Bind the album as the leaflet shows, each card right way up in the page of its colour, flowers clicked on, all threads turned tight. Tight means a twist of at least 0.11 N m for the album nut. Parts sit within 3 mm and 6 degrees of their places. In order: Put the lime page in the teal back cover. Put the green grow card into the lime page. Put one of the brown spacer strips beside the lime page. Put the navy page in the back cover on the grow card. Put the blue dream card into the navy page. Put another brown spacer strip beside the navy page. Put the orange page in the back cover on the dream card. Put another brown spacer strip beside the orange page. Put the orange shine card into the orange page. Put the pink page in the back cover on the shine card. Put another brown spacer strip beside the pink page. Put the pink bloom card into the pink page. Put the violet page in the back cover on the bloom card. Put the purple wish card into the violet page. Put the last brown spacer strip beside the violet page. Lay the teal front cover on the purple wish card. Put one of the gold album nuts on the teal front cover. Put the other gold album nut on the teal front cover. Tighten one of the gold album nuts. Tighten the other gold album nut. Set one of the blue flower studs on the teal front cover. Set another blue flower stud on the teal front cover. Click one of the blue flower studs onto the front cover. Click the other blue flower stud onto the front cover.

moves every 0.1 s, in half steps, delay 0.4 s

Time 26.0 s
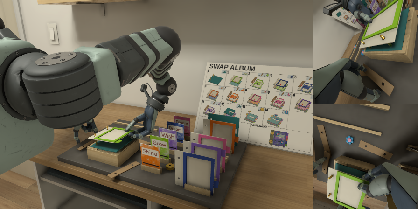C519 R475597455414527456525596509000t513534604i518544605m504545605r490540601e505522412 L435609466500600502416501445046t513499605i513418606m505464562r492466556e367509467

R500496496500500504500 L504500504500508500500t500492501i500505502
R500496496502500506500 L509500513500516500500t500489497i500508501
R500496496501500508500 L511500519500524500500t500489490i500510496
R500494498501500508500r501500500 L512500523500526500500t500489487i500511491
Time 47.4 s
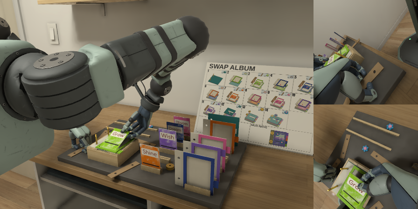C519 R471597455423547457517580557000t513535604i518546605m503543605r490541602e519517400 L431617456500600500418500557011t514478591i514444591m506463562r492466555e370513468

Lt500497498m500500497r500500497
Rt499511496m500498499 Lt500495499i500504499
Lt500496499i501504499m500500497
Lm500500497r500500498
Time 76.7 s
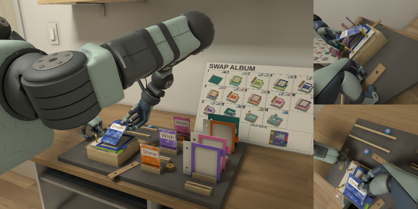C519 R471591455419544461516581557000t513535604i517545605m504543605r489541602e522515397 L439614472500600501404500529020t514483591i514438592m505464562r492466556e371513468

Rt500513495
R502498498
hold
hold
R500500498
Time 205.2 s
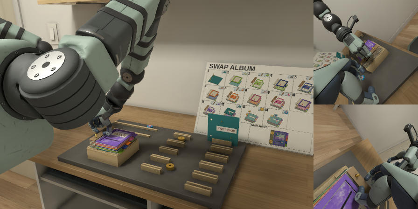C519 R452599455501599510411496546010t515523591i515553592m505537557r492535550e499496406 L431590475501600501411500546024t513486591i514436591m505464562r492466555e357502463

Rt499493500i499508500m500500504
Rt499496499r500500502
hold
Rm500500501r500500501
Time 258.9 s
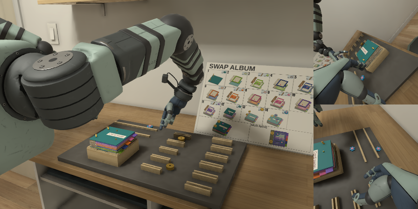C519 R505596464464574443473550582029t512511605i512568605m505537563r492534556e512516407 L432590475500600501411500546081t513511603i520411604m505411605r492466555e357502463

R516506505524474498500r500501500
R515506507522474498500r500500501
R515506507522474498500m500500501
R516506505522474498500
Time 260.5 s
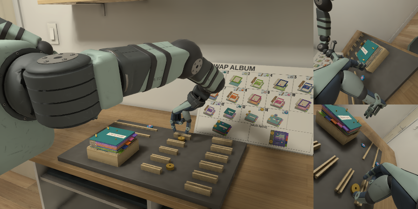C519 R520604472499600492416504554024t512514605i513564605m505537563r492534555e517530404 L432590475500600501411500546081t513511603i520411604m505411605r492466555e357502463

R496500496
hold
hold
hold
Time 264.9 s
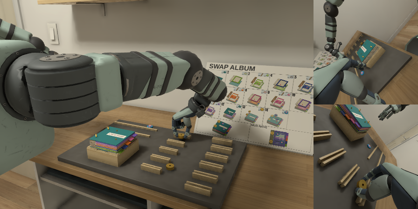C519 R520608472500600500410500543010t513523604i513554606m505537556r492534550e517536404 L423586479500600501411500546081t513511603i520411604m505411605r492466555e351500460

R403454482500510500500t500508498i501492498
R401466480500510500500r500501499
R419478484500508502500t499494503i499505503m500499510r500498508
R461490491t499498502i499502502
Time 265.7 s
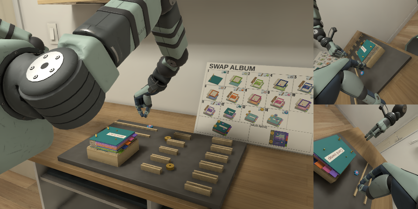C519 R486586467500600501417500555000t513531604i514546605m505537557r492534551e503494403 L422586479501600501411500546081t513511603i520411604m505411605r492466555e351500460

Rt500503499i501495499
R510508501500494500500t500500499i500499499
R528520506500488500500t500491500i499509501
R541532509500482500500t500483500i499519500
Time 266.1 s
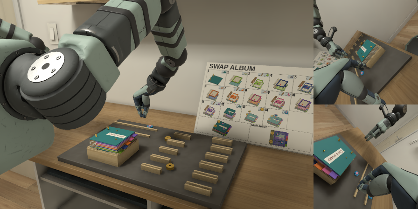C519 R487587467500600501417500556000t513533605i514544605m505537562r492533556e502493403 L423586479500600500411500546081t513511603i520411604m505411605r492466555e351500460

R549538510500478500500t500483500i499519500
R551540512502476500500
R551540512502476500500
R549542510500476500500
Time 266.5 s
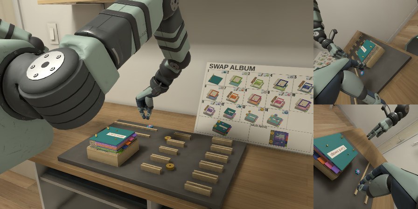C519 R490589468501600501414500550000t513529604i513548606m505537562r492533556e504497404 L422586479501600501411500546081t513511603i520411604m505411605r492466555e351500460

R545542510500476500500
R534538507500480500500
R520534504502484500500
R508522499502490500500
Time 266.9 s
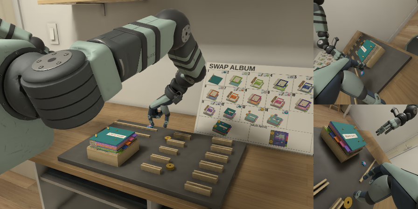C519 R501599471500600501406500533022t512515604i513563605m505537562r492533556e510513407 L423586479501600501411500546081t513511603i520411604m505411605r492466555e351500460

hold
hold
hold
hold
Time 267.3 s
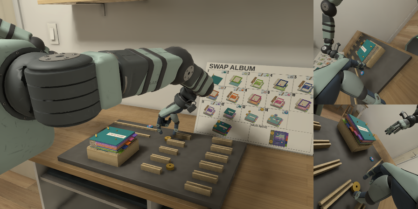C519 R508607473500600501402500519023t512515604i513564605m505537562r492533556e512534408 L423586479500600501411500546081t513511603i520411604m505411605r492466555e351500460

R498510498500500498500
R496520498
R496522496
R498516496
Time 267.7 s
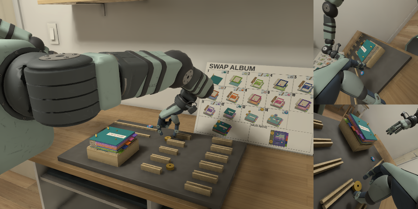C519 R508607473500600501402500519023t512515604i513564605m505537562r492533556e512536408 L423586479501600501411500546081t513511603i520411604m505411605r492466555e351500460

R500508496
hold
hold
hold
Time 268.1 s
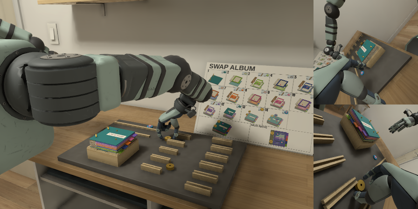C519 R508612473501600501402500519023t512515604i513564605m505537562r492533556e511539408 L423586479501600501411500546081t513511603i520411604m505411605r492466555e351500460

hold
hold
R496496494
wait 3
R500500496t500504500i500497500
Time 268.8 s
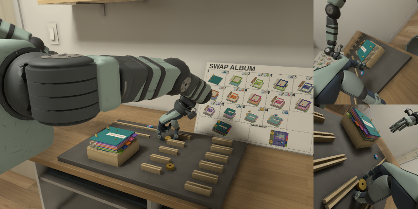C519 R508612473501600501402500519023t512515604i513564605m505537562r492533556e511541408 L423586479501600501411500546081t513511603i520411604m505411605r492466555e351500460

Rt500505500i500495500
R498500496t500505500i500495500
Rt500504500i500495500
Rt500504500i500495500
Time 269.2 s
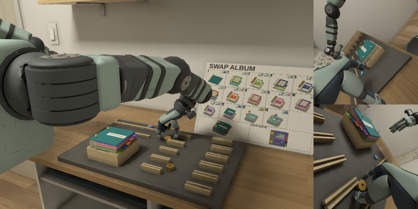C519 R508612473501600501402501519023t512515604i513564605m505537562r492533556e511540408 L423586479501600501411500546081t513511603i520411604m505411605r492466555e351500460

Rt500504500i500495500
Rt500504500i500494500
Rt500499500i500497500
Rt500503499i501494498m500500499r500500499
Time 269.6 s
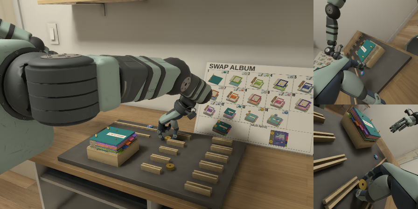C519 R508612473501600501402500519015t513520604i513558606m505537562r492533556e511541408 L423586479501600501411500546081t513511603i520411604m505411605r492466555e351500460

Rt500508498i501490497m500500497r500500498
Rt501512497i502488496r500500497
Rm500500497
R500490496t501511497m500500497r500500498
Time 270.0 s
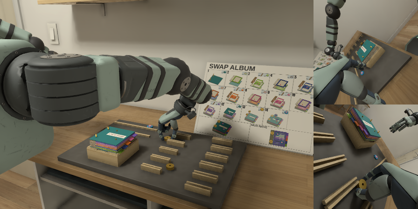C519 R508612473501600501402500519013t513522605i513557606m505537562r492533556e511541408 L422586479501600501411500546081t513511603i520411604m505411605r492466555e351500460

R502480500r500500498
R502472504m500500497r500500498
R496464506r500500498
R478452504500506500500
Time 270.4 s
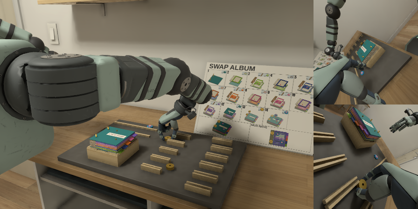C519 R508612473501600501402500519010t513523604i513554605m505537559r492534553e511541408 L423586479501600501411500546081t513511603i520411604m505411605r492466555e351500460

R456444497500512500500m500500498r500500498
R431450485500518500500
R416458473500524500500
R410456469500526502500m500501498r500501499
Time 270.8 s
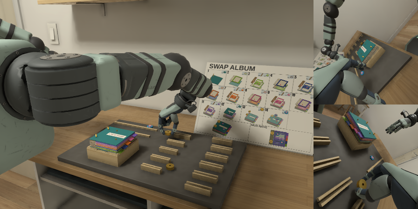C519 R508606475501600501402500520010t513523604i513555605m506537556r492534550e511538409 L423586479500600501411500546081t513511603i520411604m505411605r492466555e351500460

R408450471500526502500
R406450473500526500500
R406454471498526500500
R404476470498526502500r500501499
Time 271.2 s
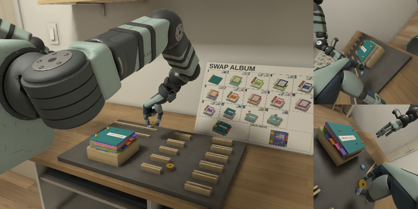C519 R492596472501600501406501534010t513523604i513555605m506537554r492534549e506513410 L423586479501600500411500546081t513511603i520411604m505411605r492466555e351500460

R404500470500524502500
R424518476500522500500
R447526482500518500500
R473518490
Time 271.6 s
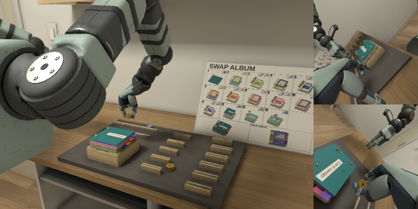C519 R472586467501600501415500553010t513523604i513555605m506538553r492535548e493492407 L423586479501600500411500546081t513511603i520411604m505411605r492466555e351500460

hold
hold
hold
hold
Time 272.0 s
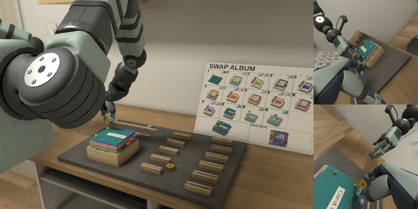C519 R456590462500600500424500565010t513523604i513555605m506538553r492535547e482487407 L422586479501600500411500546081t513511603i520411604m505411605r492466555e351500460

hold
R502500498
hold
R502500498500502500500
hold
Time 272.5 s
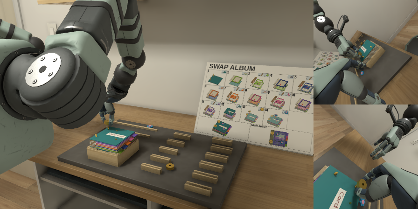C519 R456590462500600500424500565010t513523604i513555605m506538553r492535547e481487407 L422586479501600501411500546081t513511603i520411604m505411605r492466555e351500460

hold
hold
R500500498
R500506498
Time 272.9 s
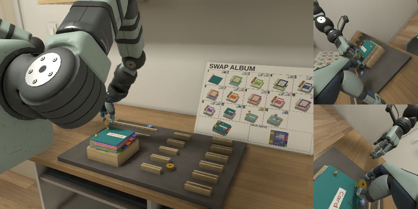C519 R456591463500600500424500565010t513523604i513555605m506538553r492535547e481487407 L423586479501600500411500546081t513511603i520411604m505411605r492466555e351500460

R500510498
R500510496
R500508496
R500508496
R500510498
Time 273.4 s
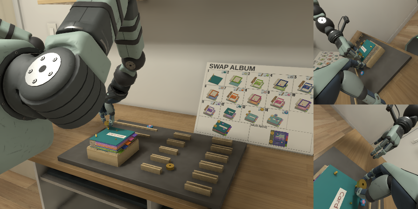C519 R456592463500600500424500565010t513523604i513555605m506538553r492535547e481488408 L422586479501600501411500546081t513511603i520411604m505411605r492466555e351500460

R500510498
R502506498
R500498498
hold
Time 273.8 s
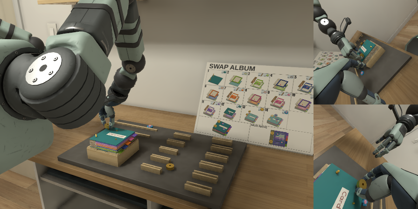C519 R456594462500600500424500565010t513523604i513555605m506538553r492535547e482489409 L422586479501600501411500546081t513511603i520411604m505411605r492466555e351500460

Rt502512497r500501500
hold
hold
hold
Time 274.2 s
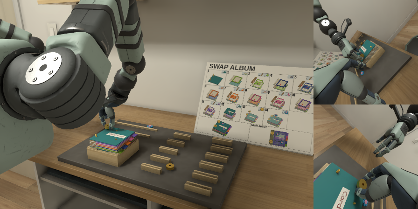C519 R456595463500600500424500565011t513523604i513554605m506538553r492535547e482490409 L422586479501600501411500546081t513511603i520411604m505411605r492466555e351500460

Rt501509498i500493498
R502500496t500503499i500498499
Rt500499500i500501500
hold
Rt500499500
Rt500499500i500501500
Rt500497500i500503500
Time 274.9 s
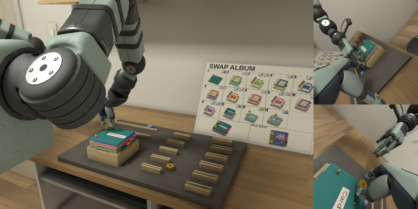C519 R456595463500600500424500565012t513522604i513556605m506538553r492536547e482490409 L422586479501600501411500546081t513511603i520411604m505411605r492466555e351500460

R500498498t500494500i500507500m500499503r500499502
Rt500494500m500499506r500499504
Rm500498506r500499504
Rm500500506r500499505
Rr500499504
R502494496m500500503r500499503
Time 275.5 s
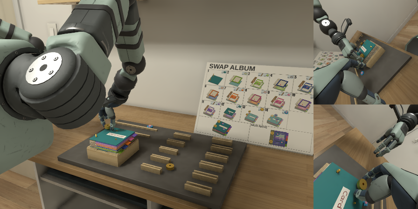C519 R456595463500600500424500565019t513518604i513561605m506537554r492536548e482490409 L423586479501600501411500546081t513511603i520411604m505411605r492466555e351500460

R509476491r500499502
R519458483
R545458467
R568470451
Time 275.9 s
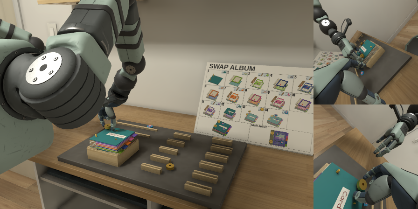C519 R456595463500600500424500565023t513515604i513564605m506537561r492534554e482490409 L422586479501600501411500546081t513511603i520411604m505411605r492466555e351500460

R579482444
R581492442
R581500442500498500500
R579506442
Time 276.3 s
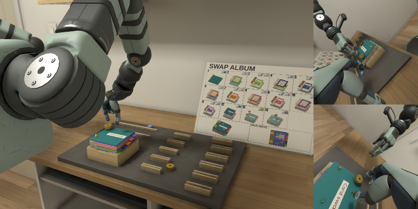C519 R463587458500600501424500566022t513515604i513564605m506536562r492533555e484484404 L422586479501600500411500546081t513511603i520411604m505411605r492466555e351500460

R579512442500500500500
R579518444
R574532446
R570546451
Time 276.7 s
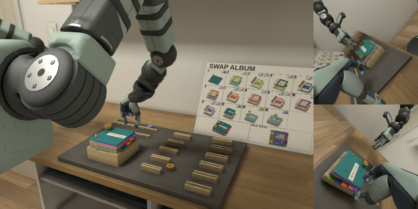C519 R481586445500600501424500565022t513515604i513564605m506536562r492533555e495481396 L423586479501600500411500546081t513511603i520411604m505411605r492466555e351500460

R564558455
R555564460
R538562471
R519552481
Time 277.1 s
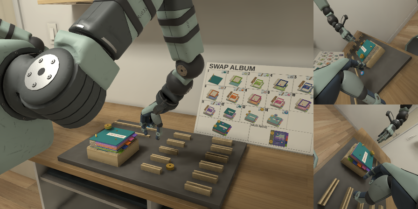C519 R498592434500600501424499565022t513515604i513564605m506536562r492533555e506483391 L423586479501600501411500546081t513511603i520411604m505411605r492466555e351500460

R507528490
hold
R498498500
hold
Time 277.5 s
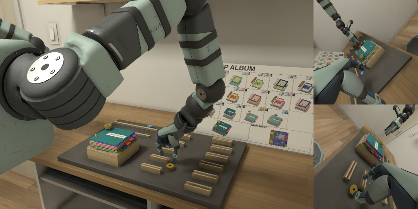C519 R509605426500600501424499565022t513515604i513564605m506536562r492533555e517494391 L423586479500600501411500546081t513511603i520411604m505411605r492466555e351500460

hold
hold
R502512500
R502524500
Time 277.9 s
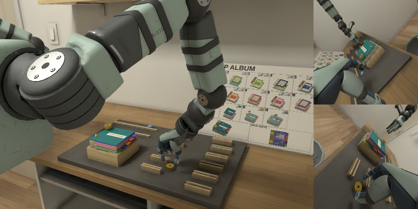C519 R509608426500600501424500565022t513515604i513564605m506536562r492533555e519497391 L423586479501600501411500546081t513511603i520411604m505411605r492466555e351500460

R502524500
R500518500
R500510498502500498500
hold
hold
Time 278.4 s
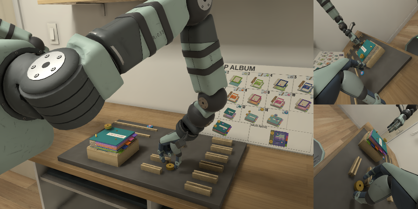C519 R509610426500600501424500565022t513515604i513564605m506536562r492533555e519500392 L423586479501600501411500546081t513511603i520411604m505411605r492466555e351500460

hold
Rt500501500i500499500
Rt500505500i500496500
hold
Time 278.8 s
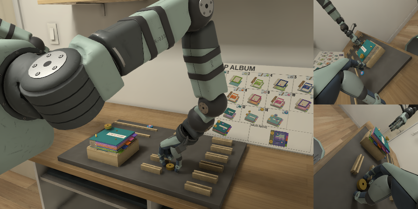C519 R510613426501600502424500565022t513515604i513564605m506536562r492533555e520502393 L423586479500600501411500546081t513511603i520411604m505411605r492466555e351500460

Ri500496500
Rt500504500i500496500
Ri500495500
Rt500503500
Rt500503500i500494500
Rt500503500i500494500
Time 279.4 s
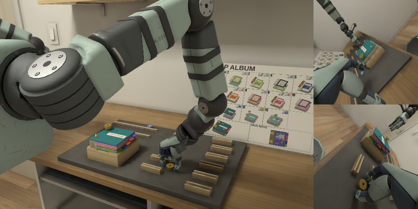C519 R510613426501600502424500565018t513519604i513562605m506536562r492533555e520502393 L423586479501600501411500546081t513511603i520411604m505411605r492466555e351500460

Rt500504500i500493499
Rt500501500i501492499
Rt500502500i501494499
Rt500507498i501490497m500500498r500501498
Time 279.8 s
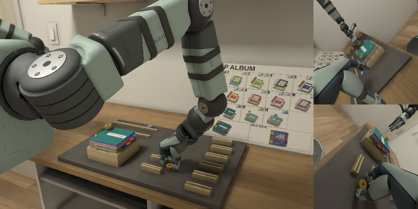C519 R509613426501600502424499565013t513522604i512559606m506536562r492533555e520502393 L423586479501600501411500546081t513511603i520411604m505411605r492466555e351500460

Rt501511497i502486496m500500497r500500497
Rt501511497i502488497
Rt501511497i502488497m500500497r500500498
Rr500500498
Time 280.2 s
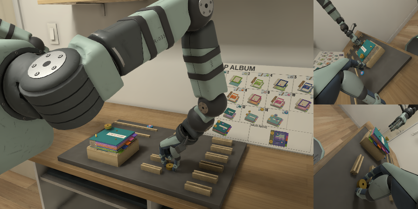C519 R509613427501600502424499565011t513523605i512557606m506536562r492533555e520502393 L423586479501600501411500546081t513511603i520411604m505411605r492466555e351500460

Rm500500497r500500498
R498498498
R498486498m500500497r500500498
R496472500
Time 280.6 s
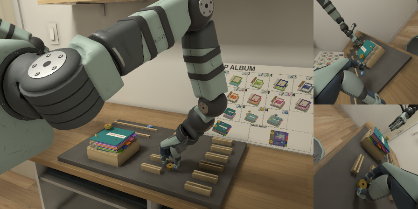C519 R510613426501600502424500565009t513524604i513555605m506536559r492534552e520502393 L423586479500600501411500546081t513511603i520411604m505411605r492466555e351500460

R477456506
R453446514m500501498r500501498
R430446525
R417452530
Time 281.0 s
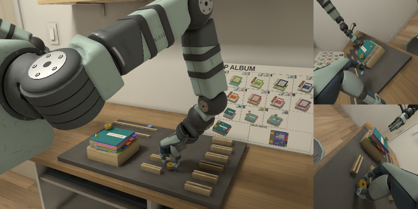C519 R510611426501600501424500565009t513524604i513555605m506536555r492534550e520501393 L423586479500600501411500546081t513511603i520411604m505411605r492466555e351500460

R411456531
R411456529500500502500t502511497r500501499
R411456529
R411456529
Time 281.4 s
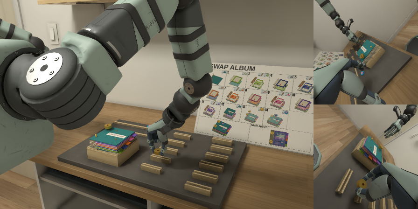C519 R498600431501600502424500565010t513524604i513555605m506537553r492535548e512491393 L423586479500600501411500546081t513511603i520411604m505411605r492466555e351500460

R411460529
R409468529
R407488531
R411508531
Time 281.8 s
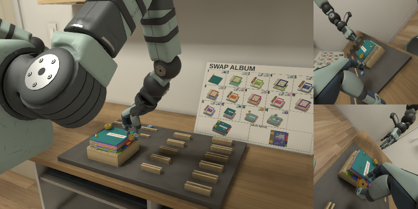C519 R478591438500600501424500565010t513524604i513555605m506537553r492536547e499482396 L423586479500600501411500546081t513511603i520411604m505411605r492466555e351500460

R430520525
R453526514
R478516504
R494504498
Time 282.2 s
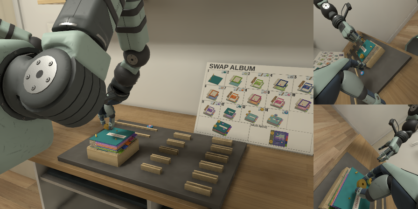C519 R458587445500600501424500565010t513524604i513555605m506537553r492536547e484478398 L422586479501600501411500546081t513511603i520411604m505411605r492466555e351500460

hold
hold
hold
hold
